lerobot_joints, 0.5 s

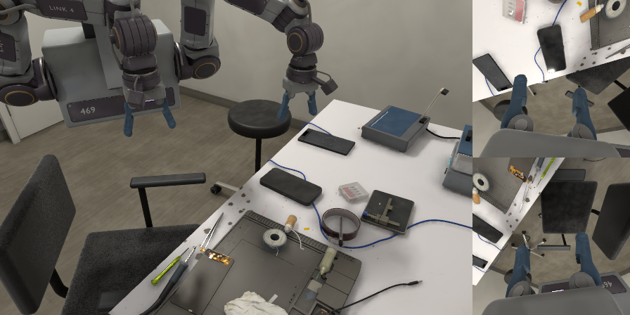R joints 148 -6 69 89 61 -58 9, 310 33 279, 0 0 -100, 0 -100 0, 72. L joints 152 -11 -59 118 -45 -46 -20, 289 389 228, 0 0 -100, 0 -100 0, 72. Torso joints 387. Base. Camera 953 -30 629, -77 30 -57, 37 93 -1
{"right_j1.pos": 148.1, "right_j2.pos": -6.3, "right_j3.pos": 69.2, "right_j4.pos": 88.6, "right_j5.pos": 61.3, "right_j6.pos": -58.3, "right_j7.pos": 9.3, "right_grip.pos": 100, "left_j1.pos": 152.5, "left_j2.pos": -11.1, "left_j3.pos": -59.5, "left_j4.pos": 118.4, "left_j5.pos": -44.8, "left_j6.pos": -46.3, "left_j7.pos": -19.5, "left_grip.pos": 100, "t1.pos": 387.4, "forward.pos": 0.0, "left.pos": 0.0, "turn_left.pos": 0.0}

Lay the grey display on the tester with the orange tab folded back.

{"right_j1.pos": 148.1, "right_j2.pos": -6.2, "right_j3.pos": 69.3, "right_j4.pos": 88.7, "right_j5.pos": 61.3, "right_j6.pos": -58.1, "right_j7.pos": 9.4, "right_grip.pos": 100, "left_j1.pos": 152.4, "left_j2.pos": -11.2, "left_j3.pos": -59.4, "left_j4.pos": 118.3, "left_j5.pos": -44.8, "left_j6.pos": -46.4, "left_j7.pos": -19.4, "left_grip.pos": 100, "t1.pos": 387.4, "forward.pos": 36.4, "left.pos": -19.0, "turn_left.pos": 16.6}
